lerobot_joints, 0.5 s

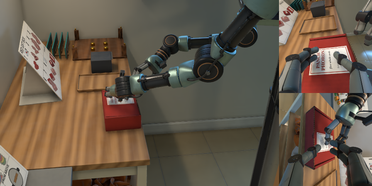R joints -9 -2 92 51 -53 -53, 489 -80 126, 54 63 -55, 58 20 79, 21, tips 0 -20 146, 12 19 147, -12 18 146. L joints 22 -10 48 49 -57 -14, 571 -33 91, 29 -75 -59, -96 -22 -19, 39, tips 0 29 146, 12 -25 146, -12 -29 147. Torso joints 915. Base. Camera 289 1218 834, 13 -86 -50, -99 -15 0
{"right_j1.pos": -8.7, "right_j2.pos": -1.6, "right_j3.pos": 91.9, "right_j4.pos": 50.9, "right_j5.pos": -53.1, "right_j6.pos": -53.4, "right_grip.pos": 17, "right_thumb_x.pos": 0.0, "right_thumb_y.pos": -19.9, "right_thumb_z.pos": 145.6, "right_index_x.pos": 11.5, "right_index_y.pos": 18.6, "right_index_z.pos": 146.5, "right_middle_x.pos": -11.5, "right_middle_y.pos": 18.4, "right_middle_z.pos": 146.4, "left_j1.pos": 22.0, "left_j2.pos": -9.8, "left_j3.pos": 48.3, "left_j4.pos": 48.8, "left_j5.pos": -56.6, "left_j6.pos": -13.5, "left_grip.pos": 31, "left_thumb_x.pos": 0.0, "left_thumb_y.pos": 29.1, "left_thumb_z.pos": 146.3, "left_index_x.pos": 11.5, "left_index_y.pos": -24.9, "left_index_z.pos": 146.5, "left_middle_x.pos": -11.5, "left_middle_y.pos": -29.0, "left_middle_z.pos": 147.4, "t1.pos": 914.9, "forward.pos": 0.0, "left.pos": 0.0, "turn_left.pos": 0.0}

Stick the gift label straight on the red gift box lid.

{"right_j1.pos": -11.5, "right_j2.pos": 10.7, "right_j3.pos": 98.5, "right_j4.pos": 66.0, "right_j5.pos": -49.0, "right_j6.pos": -54.1, "right_grip.pos": 17, "right_thumb_x.pos": 0.0, "right_thumb_y.pos": -19.6, "right_thumb_z.pos": 145.5, "right_index_x.pos": 11.5, "right_index_y.pos": 19.0, "right_index_z.pos": 146.6, "right_middle_x.pos": -11.5, "right_middle_y.pos": 18.8, "right_middle_z.pos": 146.5, "left_j1.pos": 25.3, "left_j2.pos": -8.7, "left_j3.pos": 40.3, "left_j4.pos": 53.2, "left_j5.pos": -58.7, "left_j6.pos": -22.1, "left_grip.pos": 27, "left_thumb_x.pos": 0.0, "left_thumb_y.pos": 26.4, "left_thumb_z.pos": 145.7, "left_index_x.pos": 11.5, "left_index_y.pos": -25.2, "left_index_z.pos": 146.5, "left_middle_x.pos": -11.5, "left_middle_y.pos": -25.3, "left_middle_z.pos": 146.8, "t1.pos": 915.0, "forward.pos": -0.1, "left.pos": 0.0, "turn_left.pos": 0.0}
